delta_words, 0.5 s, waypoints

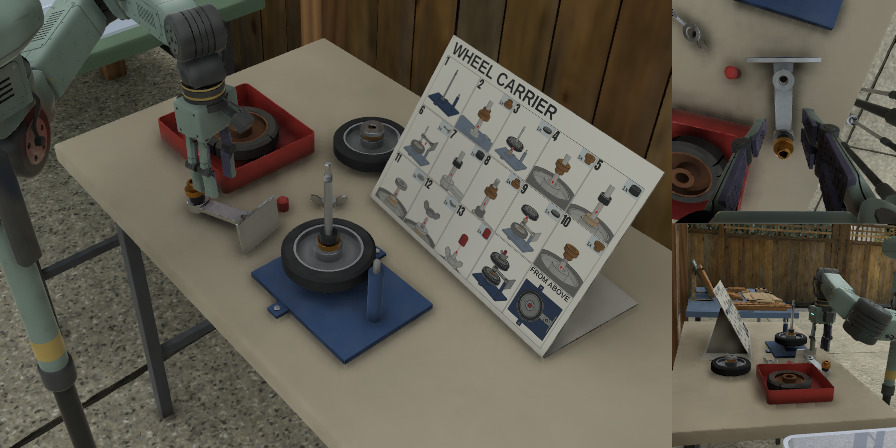R -187 821 1058, 3 100 -3, -59 0 -80, 42. Base. Camera 915, 0 66 75, 100 0 0

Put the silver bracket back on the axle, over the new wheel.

R right 10 down 68 near 6 tipaway 0 B500500500
